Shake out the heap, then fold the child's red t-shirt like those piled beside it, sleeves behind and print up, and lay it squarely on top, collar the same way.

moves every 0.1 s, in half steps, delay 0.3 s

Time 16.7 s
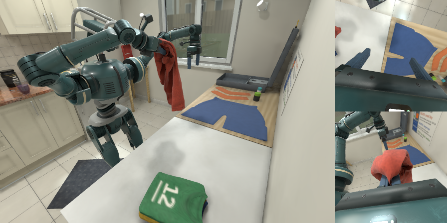C530 R493523432558542569577500436005e395525369 L540558505499600501557500582110e490518559

R500466500e499462497 L498466499e501460503
R498470499e499464496 L500472500e501462504
R498480499e499476497 L500480500e501476503
R500490500 Le502490501
hold
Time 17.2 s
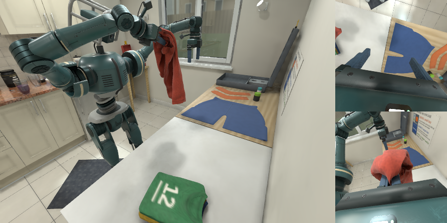C530 R493513432558542569577500436005e395515369 L540548505499600500557500582110e490507559

hold
hold
hold
hold
L500498500
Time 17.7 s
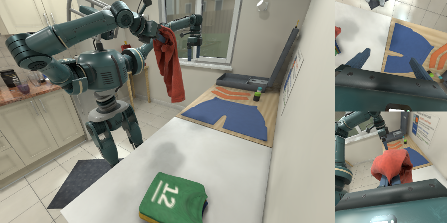C530 R493512431558542569577500436005e395511368 L540547505499600501557500582110e491504559

hold
L503500499499502497500
L508502496495504496500
L515502492490508493500
L521502488487512489500e497504510
L524502485485514487500e494504511
L529500482483516482500e496508513
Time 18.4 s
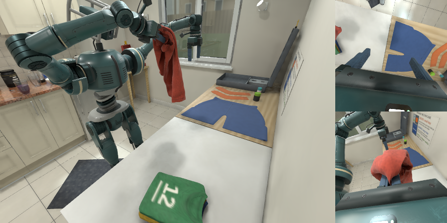C530 R493511431558542569577500436005e395511368 L542547504502600498559501581110e491505560

L535498477480520477500e496512518
L540496475479522474500e498514520
L544492474476524469500e497516522
L547484471476528465500e496520526
L547476471475528460500e496522526
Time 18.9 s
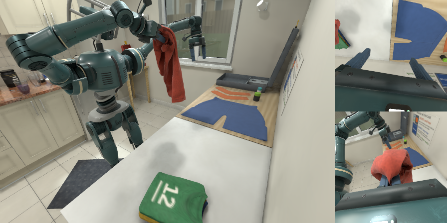C530 R493511432558542570577500436005e395511368 L550547499516597481572502570110e490507563

L548468469475528454500e495522528
L547460471475530448500e495526530
L543450472476530444500e495528528
L540442475477526440500e496530526
L536432478476524436500e496532526
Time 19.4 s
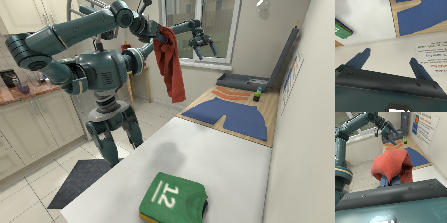C530 R493511432558542570577500436005e395511368 L563541491541578453586485550110e489512569

L530424484478522430500e496534526
L525418495480516424500e494534525
L518414504483510421500e495536523
L509412511486506418500e498534518
L501414517492500413500
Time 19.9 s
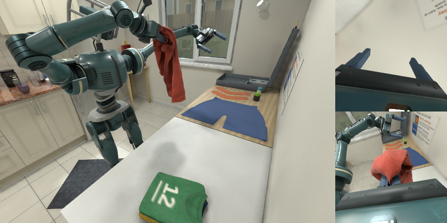C530 R493511431558542569577500436005e395511368 L573523485561533429574443537110e488520577

L493420523498494409500
L478430522503494406500
L467444519510492404500
L453464508515494406500
L442486498518498411500
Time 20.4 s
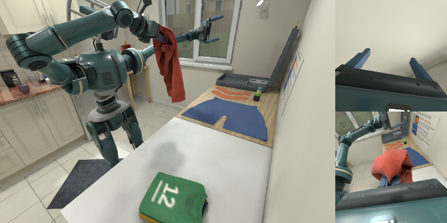C530 R493511432558542569577500436005e395511368 L573501489563476426510408539110e486528582

L434506489522502417500
L432524484525504422500e500500500
L428540483525510428500
L428554483526514433500
L431564486526516439500
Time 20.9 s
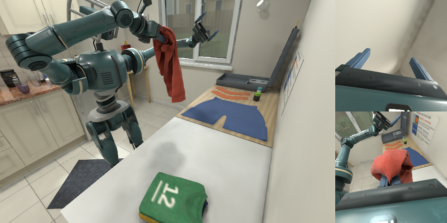C530 R493511432558542569577500436005e395511368 L559496489530449420435427523110e487533583

L436572490526518445500
L439576495526520452500
L445578501526522458500
L449578507525522462500
L456574511521522467500
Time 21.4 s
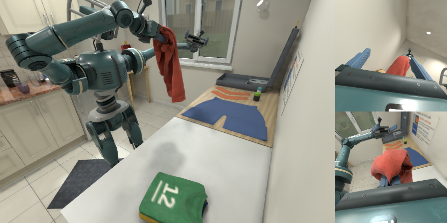C530 R493511432558542569577500436005e395511368 L540512485490464407407470521110e487534584

L462566515519520473500
L468558515517518478500
L474550515514516481500
L481542513513514485500
L484530512510510488500
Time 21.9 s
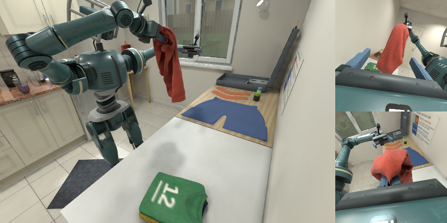C530 R493511432558542569577500436005e395511368 L527532488464491407407494536110e487535584

L489520507506506494500
L494510504503504497500
hold
hold
hold
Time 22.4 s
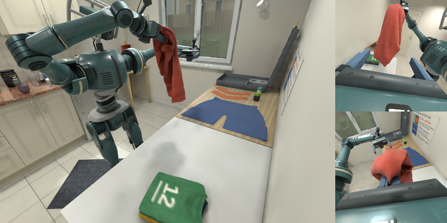C530 R493511432558542569577500436005e395511368 L523541491455503411411500545110e487535584

hold
R500502500500504500500
R498502499500510500500
R498504499500518500500
R498506499500524500500
R498506499500526500500
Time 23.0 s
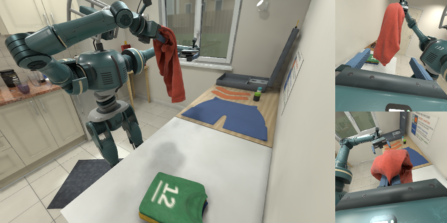C530 R493512431560542568575500434005e394511368 L523541491455504411411500545110e487534584

R499506497500528500500
R499506497500528500500
R499506497500526500500
R498506499498526499500
R499506497498528499500
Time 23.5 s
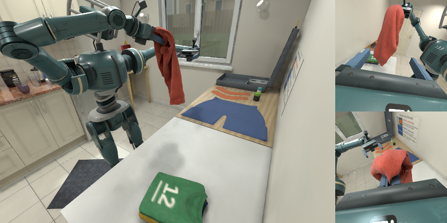C530 R493513431574542553558500419005e386504371 L523541491455504411411500545110e487534584

R497506497500528500500
R497506497500526500500
R497506497500526500500e474446576
R497506497500526500500e476450581
R497504497500522500500e481460574
